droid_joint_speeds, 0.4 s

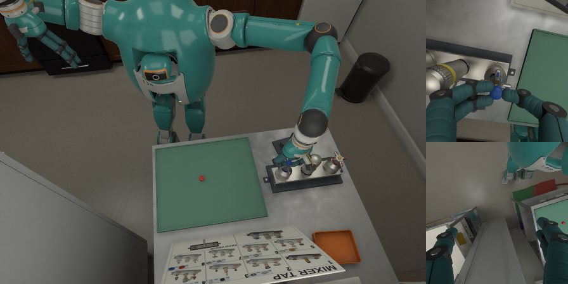R joints 121 87 -65 117 132 -110 -23, 289 -247 389, 0 0 -100, 0 100 0, 126, tips 0 -75 146, 12 74 147, -12 74 147. L joints 67 96 -63 92 -78 82 -55, 419 505 132, 1 -1 -100, 39 -92 2, 10, tips 0 15 129, 12 -13 131, -12 -12 130. Torso joints 483. Base. Camera 794 306 877, -50 -7 -86, -13 99 -1

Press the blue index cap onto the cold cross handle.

[0.00, 0.00, 0.00, 0.00, 0.00, 0.00, 0.00, 0.00, 0.000, 0.000, 0.000, 0.000, 0.000, 0.000, 0.000, 0.000, 0.000, 0.01, -0.02, -0.02, 0.03, -0.09, 0.03, 0.06, 1.00, 0.000, 0.000, 0.000, 0.000, 0.000, 0.000, 0.000, 0.000, 0.000, 0.000, 0.000, 0.000, 0.000]
